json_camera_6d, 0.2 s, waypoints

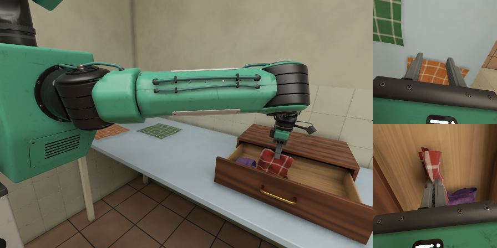R 390 134 744, -4 95 32, -57 24 -78, 2. L -391 -65 1135, -3 95 31, -56 24 -79, 45. Base. Camera 462, 4 -95 -31
{"right": {"position": [0.390, 0.134, 0.744], "rotation": [0.819, 0.213, -0.533, -0.573, 0.236, -0.785], "gripper": 0.002}, "left": {"position": [-0.391, -0.065, 1.135], "rotation": [0.829, 0.198, -0.523, -0.558, 0.241, -0.794], "gripper": 0.045}, "base": [0.000, 0.000, 0.000]}

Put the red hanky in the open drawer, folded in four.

{"right": {"position": [0.366, 0.167, 0.722], "rotation": [0.818, 0.217, -0.533, -0.574, 0.233, -0.785], "gripper": 0.000}, "left": {"position": [-0.391, -0.065, 1.135], "rotation": [0.829, 0.196, -0.524, -0.558, 0.241, -0.794], "gripper": 0.045}, "base": [0.000, 0.000, 0.000]}
